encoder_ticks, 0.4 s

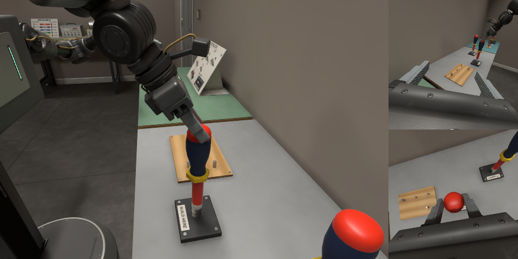R joints 124 38 -112 106 -68 -5 -25, 628 -273 1073, 55 2 -84, 3 -100 0, 47. L joints 13 71 10 121 -40 18 -108, 509 341 1115, 61 -78 -16, -79 -59 -17, 110. Torso joints 676. Camera 563 -638 1286, 13 85 -50, 99 -14 1
3459,2479,772,3249,1275,1994,1762,47,2192,2857,2162,3423,1590,2256,819,110,676

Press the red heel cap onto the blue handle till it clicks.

3455,2481,772,3251,1276,1991,1763,37,2189,2857,2164,3424,1590,2256,818,110,676
